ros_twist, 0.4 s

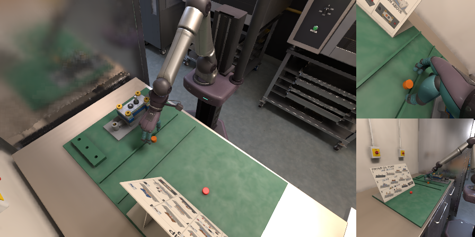R 551 66 63, -1 0 -100, 99 16 -1, 64, tips 15 7 125, 24 86 126, 6 86 126, -10 40 66, -22 39 59. Base. Camera 849 449 817, -47 -38 -79, -65 76 2

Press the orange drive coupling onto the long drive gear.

twist: {linear: {x: -0.001, y: -0.003, z: -0.047}, angular: {x: -0.01, y: -0.02, z: 0.02}}
gripper: {position: 0.056}
thumb: {thumb_x: 0.000, thumb_y: 0.010, thumb_z: 0.000}
index: {index_x: 0.000, index_y: -0.007, index_z: 0.000}
middle: {middle_x: 0.000, middle_y: -0.014, middle_z: 0.000}
ring: {ring_x: 0.000, ring_y: 0.000, ring_z: 0.000}
little: {little_x: 0.000, little_y: 0.000, little_z: 0.000}
cmd_vel: {linear: {x: 0.000, y: 0.000}, angular: {z: 0.000}}
